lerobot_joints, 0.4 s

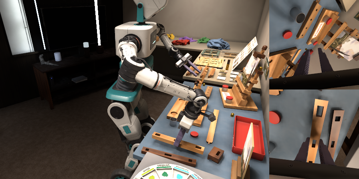R joints 87 74 -112 92 96 -78 -150, 356 -452 38, -24 5 -97, -23 -97 1, 29. L joints 68 86 -107 135 -20 -24 -128, 446 218 147, 77 -45 -46, 64 52 56, 28. Torso joints 353. Base. Camera 353 -1219 669, -24 87 -43, 97 26 -1
{"right_j1.pos": 87.2, "right_j2.pos": 73.6, "right_j3.pos": -111.8, "right_j4.pos": 91.8, "right_j5.pos": 95.6, "right_j6.pos": -78.2, "right_j7.pos": -150.1, "right_grip.pos": 23, "left_j1.pos": 67.7, "left_j2.pos": 85.5, "left_j3.pos": -107.0, "left_j4.pos": 135.0, "left_j5.pos": -20.4, "left_j6.pos": -23.8, "left_j7.pos": -128.3, "left_grip.pos": 22, "t1.pos": 353.3, "forward.pos": 0.0, "left.pos": 0.0, "turn_left.pos": 0.0}

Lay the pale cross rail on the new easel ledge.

{"right_j1.pos": 95.5, "right_j2.pos": 76.6, "right_j3.pos": -107.8, "right_j4.pos": 101.8, "right_j5.pos": 100.2, "right_j6.pos": -88.1, "right_j7.pos": -129.6, "right_grip.pos": 0, "left_j1.pos": 67.8, "left_j2.pos": 85.6, "left_j3.pos": -107.0, "left_j4.pos": 135.1, "left_j5.pos": -20.0, "left_j6.pos": -23.8, "left_j7.pos": -128.6, "left_grip.pos": 22, "t1.pos": 352.5, "forward.pos": 0.0, "left.pos": 0.0, "turn_left.pos": 0.0}
